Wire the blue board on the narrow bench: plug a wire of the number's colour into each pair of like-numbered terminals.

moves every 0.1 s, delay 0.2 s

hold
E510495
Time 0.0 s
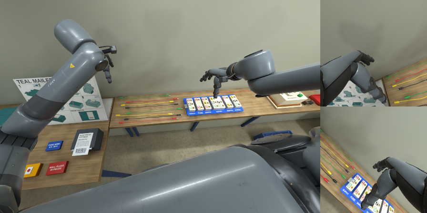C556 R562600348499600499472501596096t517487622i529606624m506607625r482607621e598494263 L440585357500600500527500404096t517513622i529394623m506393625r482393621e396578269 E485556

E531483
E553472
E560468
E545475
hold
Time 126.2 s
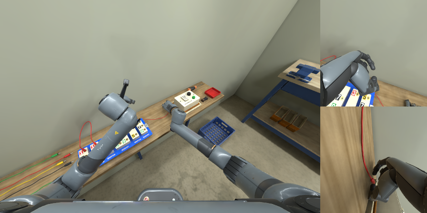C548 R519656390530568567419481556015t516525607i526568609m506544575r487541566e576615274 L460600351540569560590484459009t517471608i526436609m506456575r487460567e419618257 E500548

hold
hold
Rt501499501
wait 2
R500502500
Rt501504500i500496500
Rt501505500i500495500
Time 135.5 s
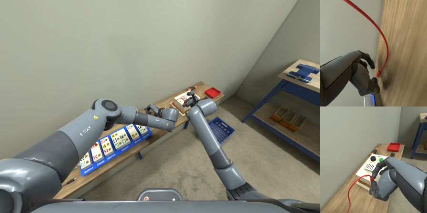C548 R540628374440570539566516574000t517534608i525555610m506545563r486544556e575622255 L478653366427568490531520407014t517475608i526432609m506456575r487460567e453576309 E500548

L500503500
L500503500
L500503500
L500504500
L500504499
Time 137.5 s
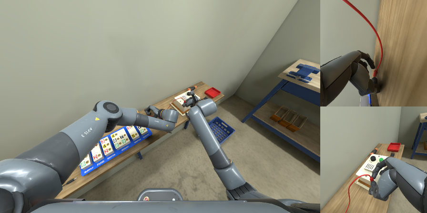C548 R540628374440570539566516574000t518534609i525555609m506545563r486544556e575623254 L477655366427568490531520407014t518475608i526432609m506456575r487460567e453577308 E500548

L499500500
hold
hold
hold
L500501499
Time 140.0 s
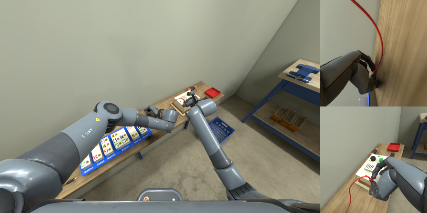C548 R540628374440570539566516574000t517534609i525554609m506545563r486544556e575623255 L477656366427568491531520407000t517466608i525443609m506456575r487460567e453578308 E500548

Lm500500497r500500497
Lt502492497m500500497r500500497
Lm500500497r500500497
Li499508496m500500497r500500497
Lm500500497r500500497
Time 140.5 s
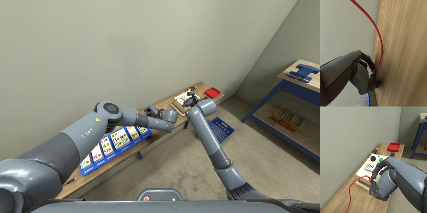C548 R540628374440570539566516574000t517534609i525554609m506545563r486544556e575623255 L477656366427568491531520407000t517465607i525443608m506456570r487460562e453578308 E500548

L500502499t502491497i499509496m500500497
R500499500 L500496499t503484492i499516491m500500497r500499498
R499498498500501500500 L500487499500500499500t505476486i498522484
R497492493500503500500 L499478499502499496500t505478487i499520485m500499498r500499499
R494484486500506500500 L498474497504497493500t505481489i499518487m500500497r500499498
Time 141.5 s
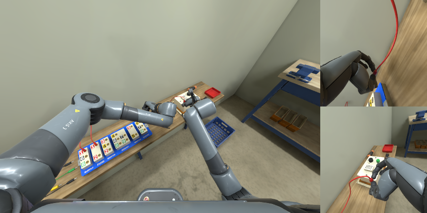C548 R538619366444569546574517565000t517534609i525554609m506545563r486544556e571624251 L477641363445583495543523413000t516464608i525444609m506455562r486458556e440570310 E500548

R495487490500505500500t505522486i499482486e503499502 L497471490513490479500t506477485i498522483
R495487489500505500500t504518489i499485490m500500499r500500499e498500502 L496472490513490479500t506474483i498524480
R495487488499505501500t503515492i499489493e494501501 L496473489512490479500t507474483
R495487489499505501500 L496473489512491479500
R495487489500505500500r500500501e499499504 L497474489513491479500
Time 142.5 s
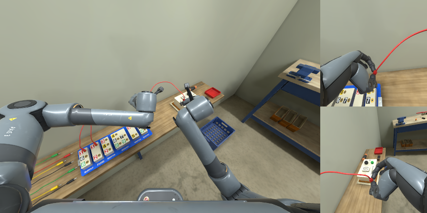C548 R533604354453569555584518551000t516534609i525554609m506545562r486544556e571623254 L476612353517592535583506445000t515464608i525444610m506454563r486457556e405565297 E500548

R496488490500504500500 L498478490512492480500t504487493i499513491
R497490492500504500500 L499482491510493483500e490515484
R497493494 L500487494507494488500m500500501r500500501e495522487
R498496496500501500500 L500493497504497493500i499514490e499518491
R500498499500501500500 L500497499502499498500i499513491e501507497
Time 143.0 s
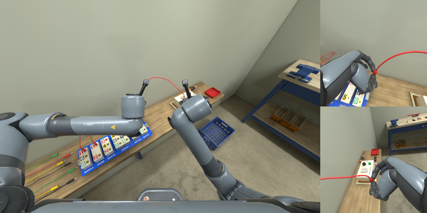C548 R532598349457569558588519543000t516534609i525554609m506545562r486544556e568623258 L476600349539573556589486457000t516464608i525444610m506454562r486457555e395569288 E500548

hold
hold
hold
L500500500
B500500504
Rt504515491m500500501 B500500514
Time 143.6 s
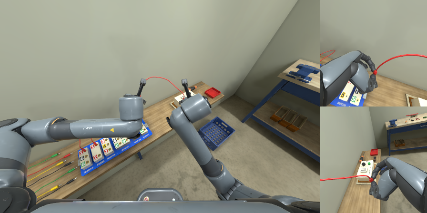C548 R531598348457569558589519542000t516534609i525554609m506545562r486544556e567623258 L476598348540570559590484459000t516464608i525444610m506454563r486457556e395573285 E500548

B500500529
R498500500 B500500545
L497500499 B500500558
B500500567
B500500572
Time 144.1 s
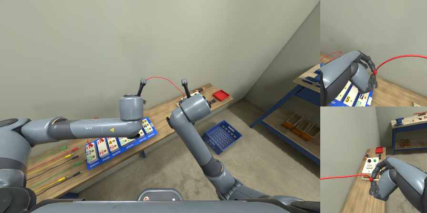C548 R531598348457569558589519543000t517534609i525554609m506545563r486544556e568623256 L476598349540570559590484459000t516464608i525444610m506454563r486457556e396573288 E500548

R499500500 B500500575
B500500574
B500500569
B500500560
R501500499 Lt505487493 B500500549
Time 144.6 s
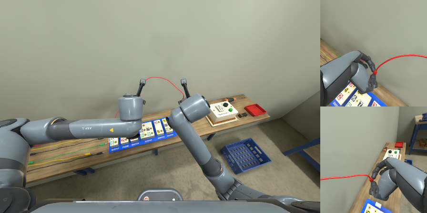C548 R531598348458569558589519542000t517534609i525554609m506545563r486544556e568623256 L476598348540570559590484459000t516464608i525444610m506454563r486457556e396573288 E500548

B500500536
B500500520
R502500500 L502500501
R503500500 L502500501
hold
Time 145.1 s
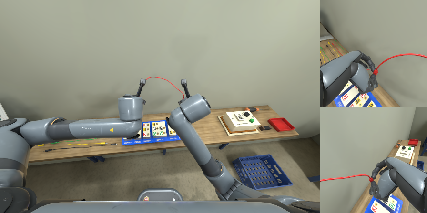C548 R531598348458569558589519542000t517534609i525554609m506545563r486544556e567623258 L476598348540570559589483458000t517465608i525444610m506454563r486457556e395573285 E500548

hold
hold
hold
R498507499
R496516499 L501500500e501508498
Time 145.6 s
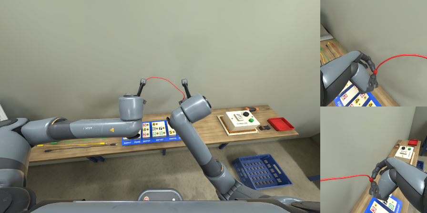C548 R531598348457569558589519542000t517534609i525554609m506545563r486544556e567623258 L476598349540570559590484459000t517465608i525444610m506454563r486457556e395573285 E500548

R493526497 Le503513497
R490534496500499500500 L501501500
R489542496 L502500500e503509499
R488545496500499500500 L503500500e505512499
R489541496 L510502501500499500500e513517504
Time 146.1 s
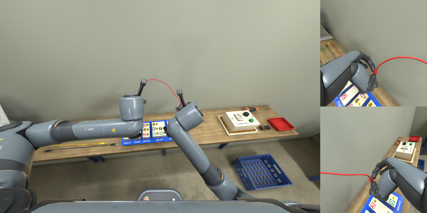C548 R528610347457569558588519543000t517534609i525554609m506545563r486544556e569624251 L476598349540570559589484458000t517465608i525444610m506454563r486457556e396577285 E500548

R491535497 L516503503e520521507
R494534499 L517503503501499500500e521519507
R495534501 L514503502501499500500e517515505
R497528501 L508502501e511511502
R498520501 Le506509498
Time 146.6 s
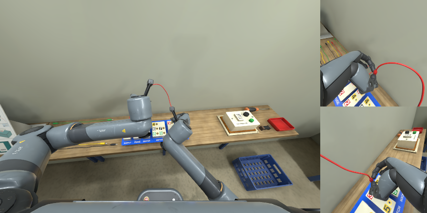C548 R523631346457570558588519543000t517534609i525554609m506545563r486544556e572625241 L483599350539570560590484460000t517465608i525444610m506454563r486457556e403585287 E500548

R499510500
R500503500500499500500
hold
hold
Rt504515490i499489494
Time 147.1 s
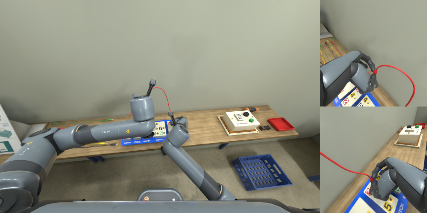C548 R522638346457569557588519544000t517534609i525554609m506545563r486544556e573625239 L484600350539569560590484460000t517465608i525444610m506454563r486457556e407589287 E500548

R499501499
R498502499
R497502499
R498502499
R499502499
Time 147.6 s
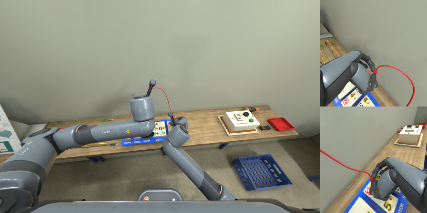C548 R522639346457569557588519544000t517534608i525555610m506545563r486544556e573625239 L484600350539569560590484460000t517465608i525444610m506454563r486457556e406589287 E500548

R500502500
R500502500
hold
R500502500
hold
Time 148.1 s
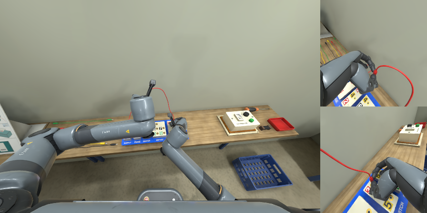C548 R521640346457569557588519544000t517534608i525555610m506545563r486544556e573625239 L484600350539569560590484460000t517465608i525444610m506454563r486457556e406589287 E500548

R500502500
hold
R500502500
R500503500t504517490i499485490
R500500500t504516491i499486490
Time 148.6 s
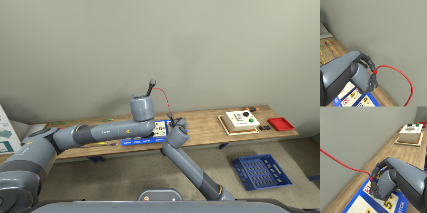C548 R521641346457569558588519544000t517534608i525555610m506545563r486544556e573625239 L484600350539569560590484460000t517465608i525444610m506454563r486457556e406589287 E500548

Rt504518490i499484489
hold
hold
hold
hold
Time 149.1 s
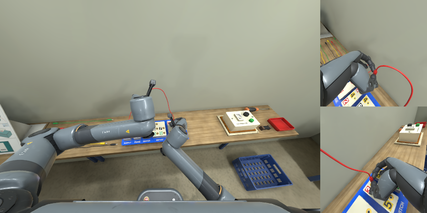C548 R521641346457569557588519544000t517534608i525554610m506545563r486544556e573625238 L484600350539569560590484460000t517465608i525444610m506454563r486457556e406589287 E500548

R500499500t504517490i499485489
R500497501t503514492i499488491
R498497502
R497499504t504514492
R498501503
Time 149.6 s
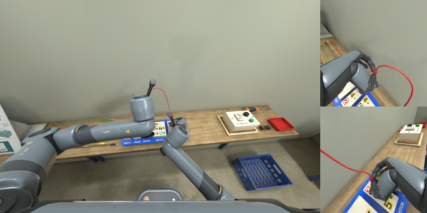C548 R521640346457569557588519544000t517534608i525555610m506545563r486544556e573625239 L484600350539569560590484460000t517465608i525444610m506454563r486457556e406589287 E500548

R500502501
hold
R500501499
R500502500
hold
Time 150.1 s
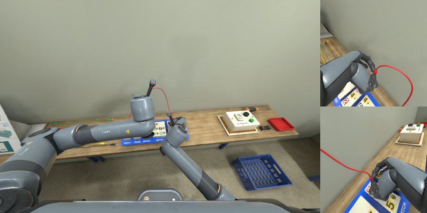C548 R521640347457569557588519544000t517534608i525555610m506545563r486544556e572625239 L484600350539569560590484460000t517465608i525444610m506454563r486457556e406589287 E500548

R500501500
hold
hold
hold
R500501500
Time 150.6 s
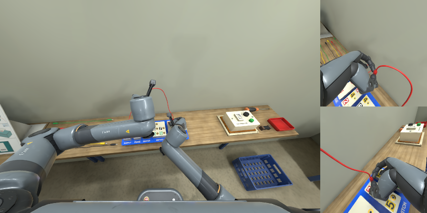C548 R521641347457569557588519544000t517534608i525555610m506545563r486544556e572625239 L484600350539569560590484460000t517465608i525444610m506454563r486457556e406589287 E500548

R500502500 Lt503488494i499513490
R500503500
R500504500
R500504500t504517491i499485490
R500505500t504519489i499483488
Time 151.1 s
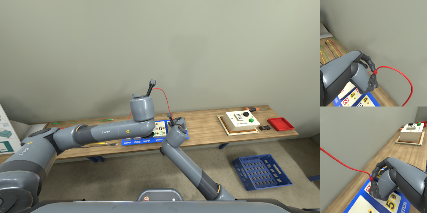C548 R520642347457569558588519544000t517534608i525555610m506545563r486544556e572625239 L484600350539569560590484460000t517465609i525444609m506454563r486457556e406589287 E500548

R500506500t504521487i498481485
R500507500t505524485i499479483
R500506500t505526483i498477481
Rt505527482i498476480
hold
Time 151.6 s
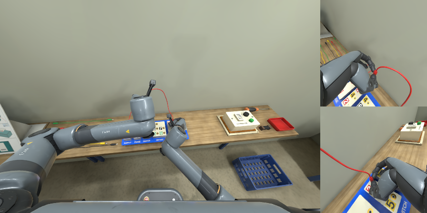C548 R520643347456569558588519544000t517534608i525555610m506545563r486544556e572625239 L484600350539569560590484460000t517465609i525444609m506454563r486457556e406589287 E500548

Rt506527482
hold
Rt504521487i498481485
R501503500t501508497i499493496
R501501500t500499500i500501500
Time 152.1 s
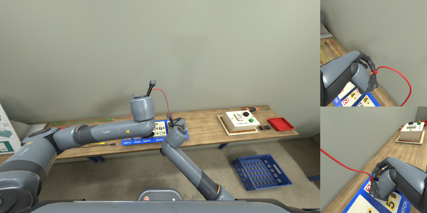C548 R520643347456569558588519544000t517534608i525555610m506545563r486544556e572625239 L484600350539569560590484460000t517465609i525444609m506454563r486457556e406589287 E500548

R500500500t500498500
R500497501t500498500i500503500
R498491503t500497500i500503500
R496486504t500495500i501507500m500499502r500499502
R497490503m500499505r500498505
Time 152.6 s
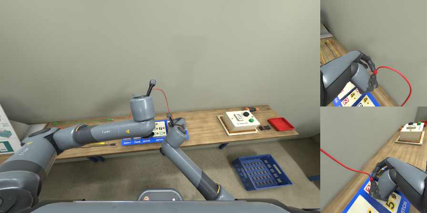C548 R520642347457570557588519544002t517532608i525556610m506545563r486544556e572625239 L484600350539569560590484460000t517465609i525444609m506454563r486457556e406589287 E500548

Rt500499499i500503499m500500506r500497506
Rt500502499m500500506r500498507
Rt500503500i499496500m500500507r500499506
Rt500505500i499495500
Ri499495500
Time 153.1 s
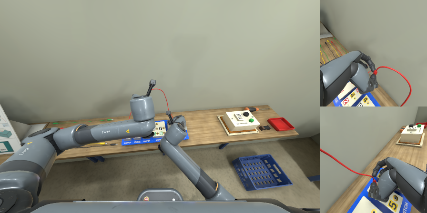C548 R519639348457569557588519544007t517530607i525562609m506544570r487540564e570625241 L484600350539569560590484460000t517465609i525444609m506454563r486457556e406589287 E500548

Rt500503500i499495500m500500501
Rt500503500i499495500
Rt500503500i499495500
Rt500504500
Rt501503498i500496497
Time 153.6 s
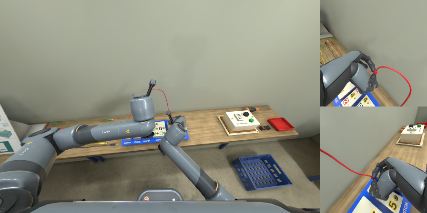C548 R519639348457569557588519544000t517535608i524554610m506544575r487540567e570625241 L484600350539569560590484460000t517465609i525444609m506454563r486457556e406589287 E500548

Rt501507496i499492495m500500497r500500497
R500501500t502511494i499489493
Rm500500497r500500497
Rt502512495i499490494m500500497r500500497
Rm500500497r500500497
R501502500t503512494m500500497r500500497
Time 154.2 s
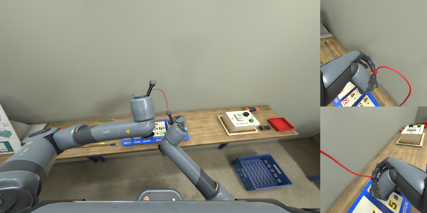C548 R519639348456569557588519544000t516535608i524551608m506544572r487540564e570625241 L484600350539569560590484460000t517465609i525444609m506454563r486457556e407589287 E500548

R501504500t503513494i499491494m500500497r500500497
R501506501
R501508501m500500497r500501498
R501510501e503500501
R501511501m500500497r500501498e503500501
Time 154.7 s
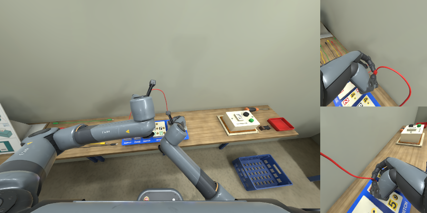C548 R519639348456569558588519544000t515536608i524549607m506544567r487540559e570625241 L484600350539569560590484460000t517465609i525444609m506454563r486457556e407589287 E500548

R501511501e502500500
R501511501e501499499
Rm500501499r500501499e501500499
hold
hold
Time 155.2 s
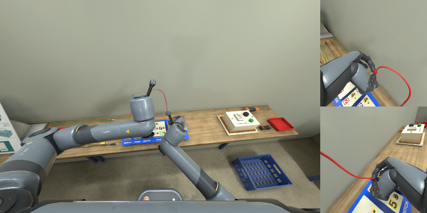C548 R519639349456569558588519544000t515535608i524548606m506544564r487542557e571625242 L484600350539569561590484460000t517465609i525444609m506454563r486457556e407589287 E500548

R501511501
R500512502
R500513503
hold
R501512502
